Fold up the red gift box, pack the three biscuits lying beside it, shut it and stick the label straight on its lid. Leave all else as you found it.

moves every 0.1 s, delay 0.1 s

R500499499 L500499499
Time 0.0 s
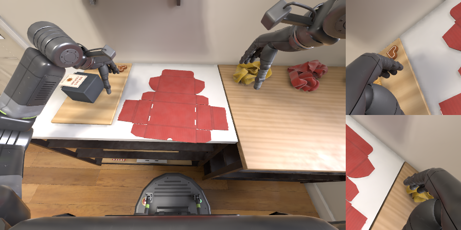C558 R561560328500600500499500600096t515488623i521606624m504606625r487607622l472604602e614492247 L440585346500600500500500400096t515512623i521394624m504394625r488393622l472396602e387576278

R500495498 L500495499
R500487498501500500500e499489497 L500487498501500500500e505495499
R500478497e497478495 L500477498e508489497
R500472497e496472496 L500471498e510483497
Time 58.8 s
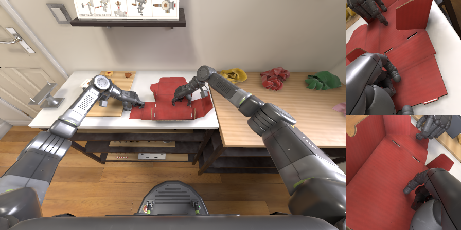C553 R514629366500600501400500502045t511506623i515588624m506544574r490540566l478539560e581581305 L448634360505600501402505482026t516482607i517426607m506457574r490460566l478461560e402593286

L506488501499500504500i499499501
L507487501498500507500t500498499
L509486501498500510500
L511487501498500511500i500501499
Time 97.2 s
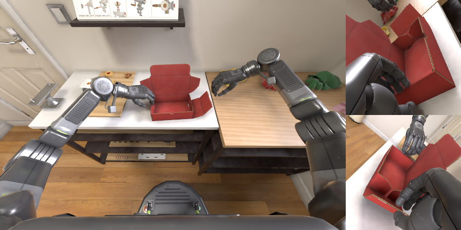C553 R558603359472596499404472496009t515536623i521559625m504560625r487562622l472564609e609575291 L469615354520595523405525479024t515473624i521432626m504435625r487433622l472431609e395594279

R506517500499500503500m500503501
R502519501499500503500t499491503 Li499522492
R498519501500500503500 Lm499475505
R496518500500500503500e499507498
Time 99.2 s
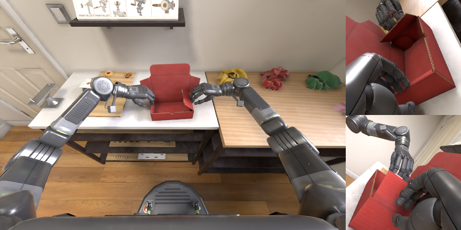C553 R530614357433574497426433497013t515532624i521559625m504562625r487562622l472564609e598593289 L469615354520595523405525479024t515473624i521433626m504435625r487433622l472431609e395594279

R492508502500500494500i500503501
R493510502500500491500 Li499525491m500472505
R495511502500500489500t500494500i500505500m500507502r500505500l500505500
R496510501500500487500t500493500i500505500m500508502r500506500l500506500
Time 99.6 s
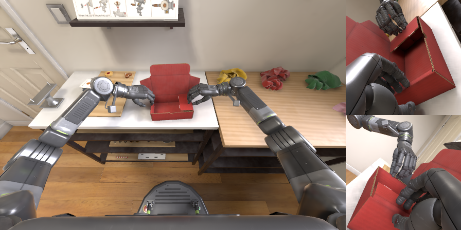C553 R526616358439579498421439497017t515531624i521563626m504563625r487562622l472564609e596592291 L469615355520595523405524479024t515473624i521433626m504435625r487433622l472431609e395594279

R496508501500500486500t500493500i500505500m500507501 Li499525490m501472505
R498507501500501485500
R499506501501501485500t500499500i500501499m500501499 Lm501471505
R499506501501500484500t500502500
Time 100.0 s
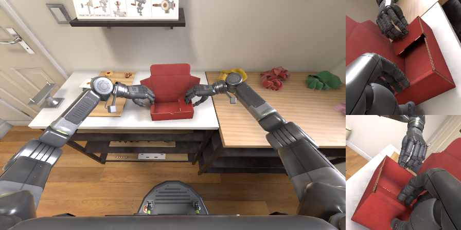C553 R526618358452588498412452497031t515524624i521569626m504571626r487568622l472570609e597589292 L469615354520595523405525479024t515473624i521433626m504434625r487433622l472431609e396594279

R497506501501500483500m499499499
R497507500500500482500i500499500m499498500e499484510 Li499526490
R497506500500500483500r501500500e498484510
R498506500500500485500t500507499m501499500r501499500l500498500 Li498526489
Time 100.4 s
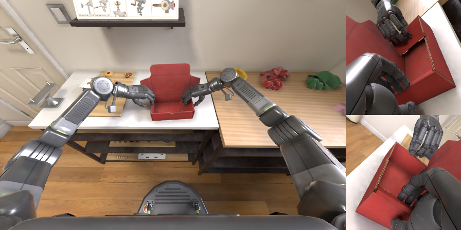C553 R525621358473596499404473496030t515525624i521569625m503570625r487569622l472570609e597584296 L469615355520595523405525479024t515473624i522433626m504434625r487433622l472431609e396594279

R498506500501500487500t500508498i500497499m501498499 Lm499505499
R498506500501500487500t501508498i500496499m501497499r500498499l500497500 Li499511495m499522497
R498508499501500486500t500495501i500498500m500497500l500502500 Li500507497m500523496
R497512499500501484500i500498501m500497500 Li500504499m500514497
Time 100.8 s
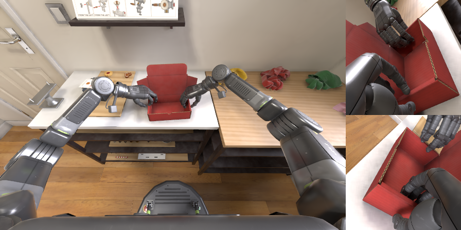C553 R524623358492600500400492496022t515533623i521569625m504570625r488570622l472568609e594580299 L470615354520596522405524479024t515473624i519448620m504420629r487433622l472431609e396594279

R500512500500501488500t499499501i500502500m499500500r499500500l500494500 Li500502500m500506498
R505508501500500499500m500500499r500501500l500495500 Li501500501
R510504501499500510500t500505500i500501500l501494500 Li501499502
R511503501499501516500t500503500i500501500l501499500 Li500498502
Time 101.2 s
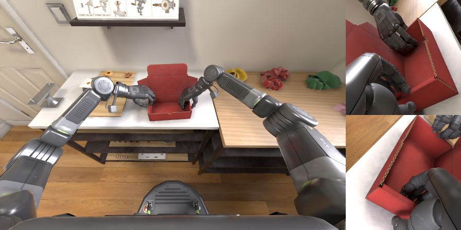C553 R524626358505600501400505496026t515530624i521571625m504571625r487570621l472566610e592578301 L470615354520596522405524479019t515473624i520445622m504433625r487433622l472431609e396594280

R511503501499501518500t500503500m500500501r500500501 Li501496502
R510502501499501516500t500503500 Li501495502
R509501502499501515500t500503500l500497499 Li501494503
R508501502499501515500t500503500m500499499r500499499l500497499 Li501494503
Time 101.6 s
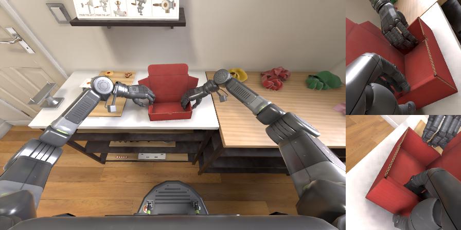C553 R525627358480598499402480495024t515534624i521573625m504573626r487572622l472570610e596585296 L469615354520596522405524479020t515473624i521440623m504433625r487433622l472431609e396594279

R507500501499502513500t500503500i499500500l500497499 Li501493502
R505499501500502507500t500503500l500498499 Li501494502
Rt500503499i500498500m500498500l500498500 Li501495501
Rt502519492i500489498m500494499r500498500 Li501495502
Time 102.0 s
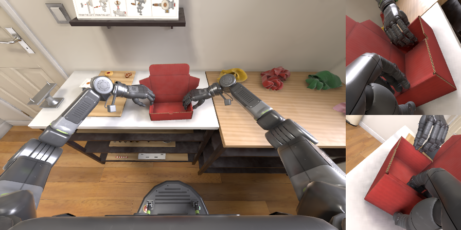C553 R526627358467594498406467496021t515536624i521573625m504572625r488572621l473571609e596588293 L469615354520596522405524479023t515472624i521436625m504433625r487433622l472431609e396594279

Rt504532483i500482495m500490497r500496499l500497500 Li501494502
Rt505537479i499479494m500488496r500494499l500496499 Lm500502500
hold
Ri499481494r501494499 Li501494501
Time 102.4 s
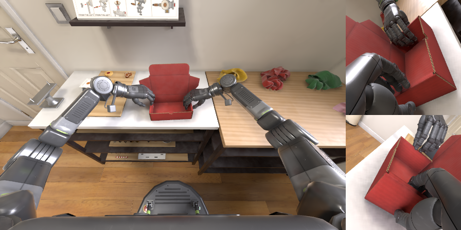C553 R526627358467594499406467496012t515541623i521567624m504568624r487570621l473571609e597588293 L469615354520595522405524479023t515473624i521436625m504432626r487433622l472431609e396594279

Rt505534480m501491497l500496500 Li501493501
Rr500495499l500496500 Lm500503499
Rt505534480 Li500495501
R500498500500500501500 Li499502500
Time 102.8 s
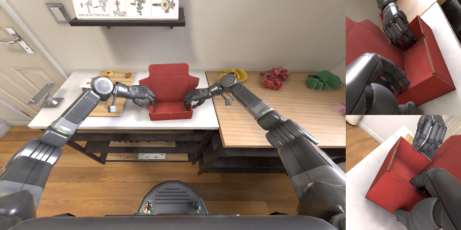C553 R526627358466594499406466496008t515542623i520565624m504566624r488567621l473570609e596588293 L469615354519596522405524479026t515473624i522429626m504433624r487433622l472431609e396594279

Li499504499
R500497500499501502500t505534480i500485495m500493498l500495500 Li500505499
Rr501496499e502498500 Lm501502501
hold
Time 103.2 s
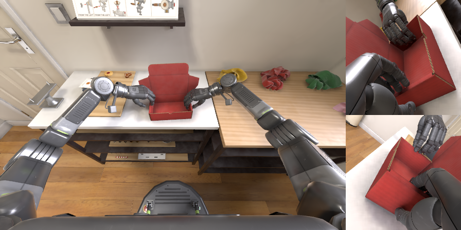C553 R527626358466594499406466495006t516543623i521564624m504565623r487566621l473570609e596588293 L469615354519596522405524479025t515473624i521432625m504433624r487433622l472431609e396594279

hold
Lm501502502
hold
Li499501500m500502502
Li499501500
hold
Li500501500
R499498500500502499500
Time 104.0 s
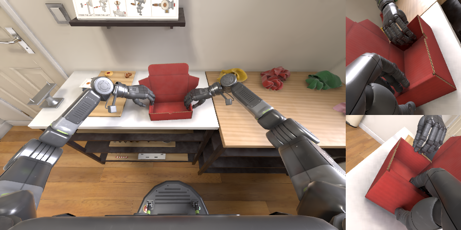C553 R527626358466594498406466495006t516543623i521563624m504564624r488565621l473570609e596588294 L469615354519595523405524479024t515473624i520433626m504434625r487433622l472431609e396594279

R498499500500502493500
R498500500500501488500 Li500501499
R497500500500501486500i499486495m500494498l500495499
R497501500500501485500i499485495m500493498l500495499
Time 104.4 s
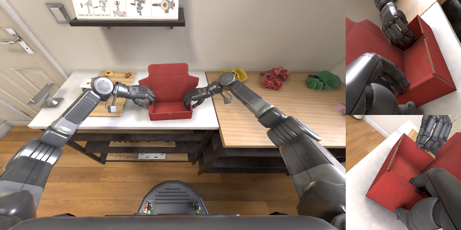C553 R526627358475597499403475496004t516544622i521563624m504564624r488565620l473568609e596585295 L469615354519595523405524479023t515473624i521434625m504434625r487433622l472431609e395594279

R497501499501501485500 Lm500500501
R497501500501501484500
R497501500500501484500 Li501501501
R498503500500501486500
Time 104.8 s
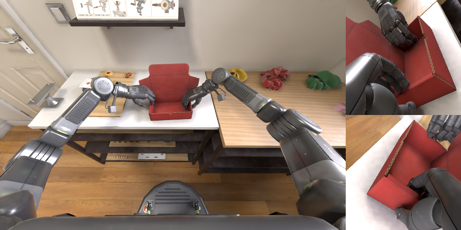C553 R526627358499600500400499496004t516544622i521562623m504563623r488564620l473565608e593579300 L469615354519595523405524479024t515473624i521433625m504434625r487433622l472431609e396594279

R499505499500500492500
R500506499
Lm501502500
Rt502521489i500491497m500496499 Li499502499
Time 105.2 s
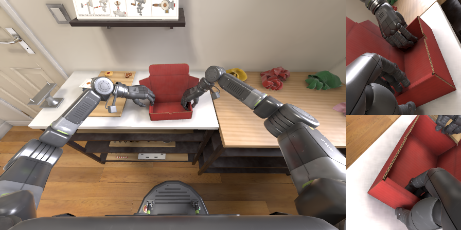C553 R526627358508600501400508496004t516544622i520562623m504563623r488564620l473564608e592578301 L469615355519595523405524479024t515473624i522433626m504433625r487433622l472431609e396594279

R501504499499500501500t500504499i500498500m500499500r500499500
R501502499499500503500t500499500i500501500m500501500r500501500l500501500
R502500499499500504500t500499500i500502500m500502500r500502500l500502500
R502498499500500504500t500499499i500502500m500502500r500503500l500503500 Li500502499
R501496499500500504500t500498500i500502500m500503500r500503500l500503500
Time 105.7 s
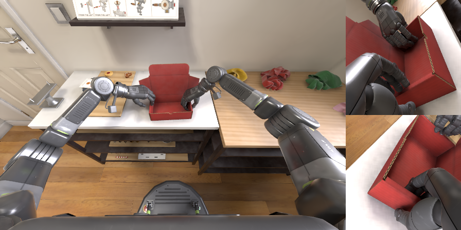C553 R526627358504600500400504496008t516542623i521565624m504565624r488565620l473565608e593579300 L469615354519595523405524479024t515473624i521433625m504433625r487433622l472431609e396594279

R501493499500500506500t500497500i500502500m500503500r500503500e506499497
R502488500499500511500t500498500i500502500m500502500r500501500l500501500
R503485500499500515500t500497500m500500501r500499500 Lm500501502
R503484499499500516500m500498500r500497500
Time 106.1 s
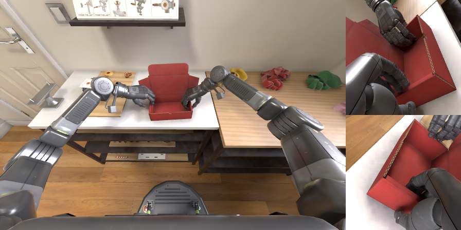C553 R527624358492600500400492496013t515539623i521567624m504568624r488568620l473568608e596580298 L469616354519595523405524479024t515473624i521434625m504434625r487433622l472431609e396594279

R504485500500501516500i500498500m500496500r500496500l500499500 Li500501500
R505487500500501516500i500497500m500496499
R507490500499500515500i500496500m500496499r500496500l500497500
R509490500499500515500 Lm500504499
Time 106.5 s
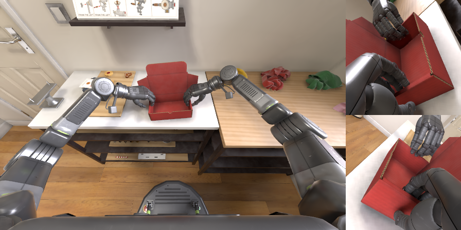C553 R527619358473596499404473496013t515537623i521566624m504566624r488567621l473570609e599583295 L469616354519596522405524479025t515473624i521433625m504432627r487433622l472431609e396594279

R509491501500501515500m500496499r500496499l500495500 Lm500505498
R510491501500502515500i500497499 Li500503500
R509492501499502513500l500493499 Li500505500m500508497r500502499
R507493501500502508500r500497499 Lm500510496
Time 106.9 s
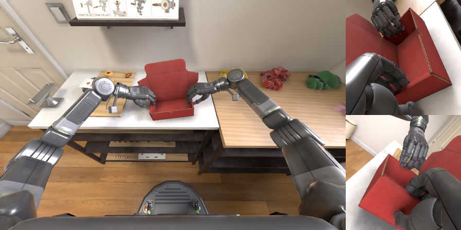C553 R528616357453588498412453496012t515537623i521564624m504563624r488565621l473572609e599587292 L470616354519596522405524479028t515473624i521430626m504428628r487431622l472431609e396594279

Rl500490498 Li500509498m501512495
Rt500503500i500496500 Li500510498m501514495
R505497502t500504500l500489498 Li499511498m501515495
Rl500488498 Li499511497m500516494
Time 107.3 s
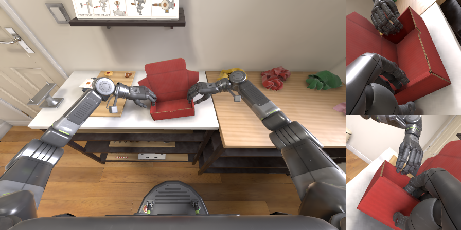C553 R528614357448585497415448496014t515534624i521564624m504563623r488564621l473571609e599588291 L470616354520596522405524480029t515473624i522429626m504427627r487434621l472431609e396594279

R505500501t501505499i499496499 L501502499i499512497m500517494r500499501
R504504500t501506498m501499500l500487497 L507501500m500517494
R505509500t501507498i499496498r501498499l500487497 L508499500i500511497m500516494
R505513501l499488497e501504497 L505496499
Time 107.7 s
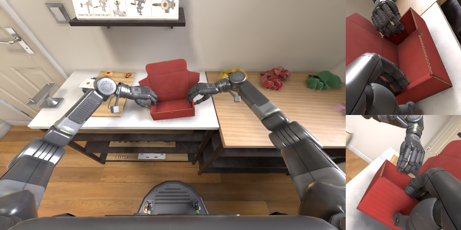C553 R528616357449586497414448495014t515534624i520563624m504562623r488563620l472569609e599589291 L472616354519596522405524479023t515473624i521435625m504433625r487433622l472431609e397595280

R506514501t501509497i500498499m500501500l499488498 L501491498m501510496
R506513501t501510497m499501500l499489498 L498487498500500500500i500503499
R505509500500502501500t500497499i501507501m499508501r499508501l500496499 L496488499i500499500m501507497
R504504500t500490500i501512502m500509502r499510502l500499500 L492491499i500499501m500505498
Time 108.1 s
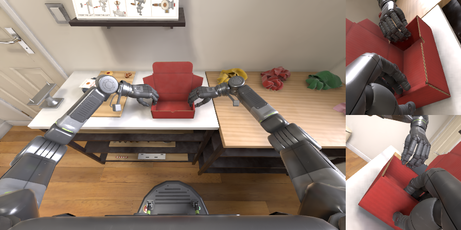C553 R530622357448585498415448496012t516536623i520562623m504563624r489562620l471561608e598591290 L474613354519596521405523479016t515473624i521441623m505442622r487433622l472431609e398593281

R501501499t499486500i501513501m500508501r499509502l501507502 Li500495502m500492503
R500500499t499489501i501506501r499505501l500512502 Li500494502m499490504
Ri500500501m500502500l500512501 Lm500492503
Rl500508500
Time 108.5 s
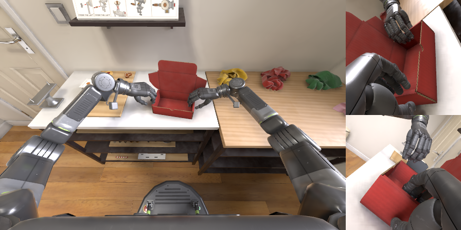C553 R531623357447585498415447497035t516524623i521575625m504572625r488572622l472567609e598591290 L472611354519596521405523479020t515473624i521436625m504438624r487433622l472431609e397593281

Rl501504500
hold
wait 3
R500498498 L499498499
hold
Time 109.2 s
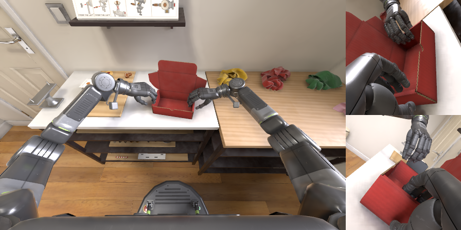C553 R530623357447585498415447497036t515521624i521573626m504572625r487573622l473575609e598591289 L472611354519596521405523479023t515472624i521434626m504434625r487433622l472431609e397593281

hold
hold
R500494497500508500500 L501498505500503500500
R501489495500515499500 L501497512500506500500
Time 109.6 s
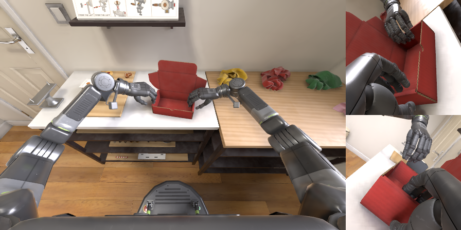C553 R530623357447585498415447498036t515521624i521573626m504572625r487573622l473575609e599591289 L472611354519596521405523479023t515472624i521434626m504434625r487433622l472431609e397593281

R503483494500518499500 L503495516500508500500
R504481495501517499500t500502500i500496499m500498500r500497500l500498500 L504494517500509500500
R504481496502513496500t500504500i500495499m500496500r500495500l500496500 L503495517500509500500
R504483497503509491500t500504500i500495500m500496500r500495500l500496500 L501496516501508500500
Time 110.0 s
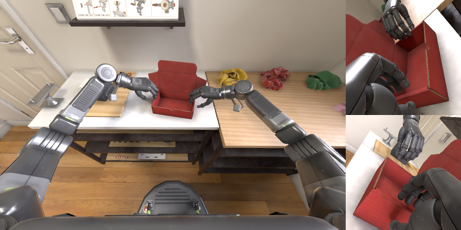C553 R532615356452587513416450520032t515523624i521569625m504571625r487571622l473574609e611590279 L473609362522596518403523492023t515472624i521434626m504434625r487433622l472431609e404590289

R502487498503507486500t500504500m500496500r500496500l500496500e515476501 L500499514501507500500
R500492498503508483500t500502500i500499500m500499500l500497500 L499501512500507500500
R499494498504508482500t501515496i500493498m500496499 L498506508500507500500
R499495498504508484500t500499500i500499500m500501500 L497510504500505500500
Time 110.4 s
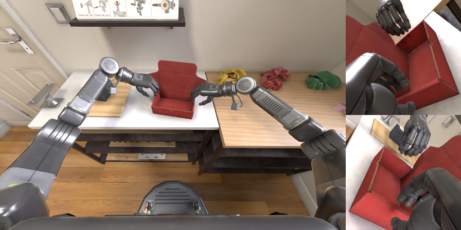C553 R533612356474594521409469527022t515529623i521565625m504567625r487567622l473569609e616580280 L473610367524596516403524502023t515472624i521434626m504434625r487433622l472431609e409587294

R499496499502505490500t501510498i500494499m500497500 L497508501
Rt499494502i500503501m500500501 L498502500500501500500
R500499499500500499500t500505499i500498499m500498499
Rt499494502i500504501m500501500
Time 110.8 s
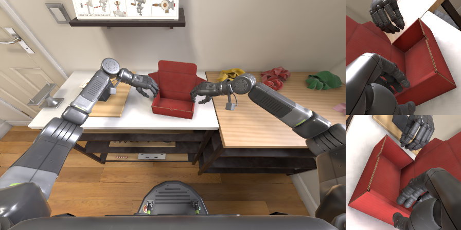C553 R534612356483596524408476531018t515532623i521564625m504565625r487567622l473569609e616578282 L472613368524596515403524505023t515472624i521434626m504434625r487433622l472431609e410587295

hold
R499500499 L500501499
R497502500 L500506499
R497503500t500499500 L500510499
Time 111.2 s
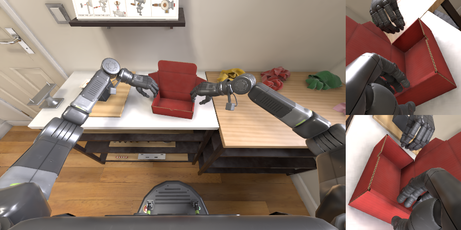C553 R533612356483596524408476531023t515528625i521566625m504566625r487567622l473569609e616578282 L472613368524596515403523505023t515472624i521434626m504434625r487433622l472431609e410588295

R498501499 L499511499
R499502499 L498512499
R500507500
R501512500
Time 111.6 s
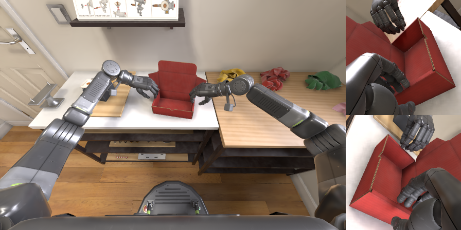C553 R533613356483596524408476531024t515528625i521566625m504566625r487567622l473569609e615579283 L472614368526595516403525505024t515472624i521433625m504434625r487433622l472431609e411589295

R501513500
R502515500
R503518500m500499501
R504516500 Li501502500
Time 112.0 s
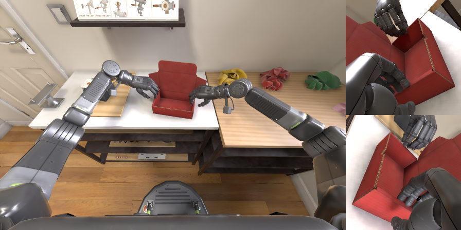C553 R533617357482595525408475530026t515527625i521568626m504569625r487567622l473569609e615580282 L472615368526595516403526505024t515472624i520432625m504434625r487433622l472431609e411589296

Ri500497499m500496500
R504512499m500495500 L500511500i501504499
Rm500494499r501499501
R503508499 Li501505499
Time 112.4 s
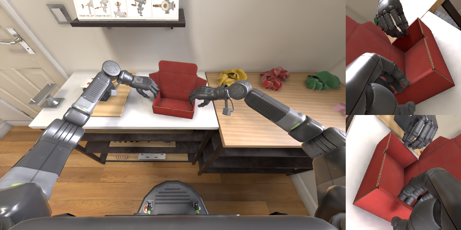C553 R533617357482595527408474530026t515528625i521567625m504569627r487568621l473569609e615581282 L473615369526595516403526505025t515473624i521431625m504434625r487433622l472431609e411589296

R502501500i500497500m500494498r501499502 Li501506500
R502498500m500493498r501498502 L499511500500500503500
Li500506500
R502500499i500497499m500492497 Li500506499
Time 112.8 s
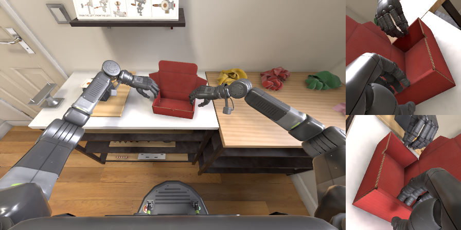C553 R533617356483595525408476530025t515528625i521567626m504569627r488567622l473569609e615581282 L473614368526595516404526505024t515473624i522432626m504434625r487433622l472431609e411589295

Li500507499
Li500507499
R502500500m500492497r500500499
R501496500m500492496 Li499508499
R500491500
R501487500r500501500
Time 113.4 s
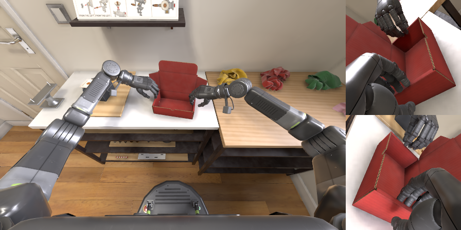C553 R533616356483596524408476531024t515527625i521566625m504567626r488566622l473569609e615580282 L473614368526595516404526505024t515473624i522432626m504434625r487433622l472431609e411589295

R503487500i499500500
R504492500i500502501m500503502 Li500507499
R505499500m500506503
R503506500
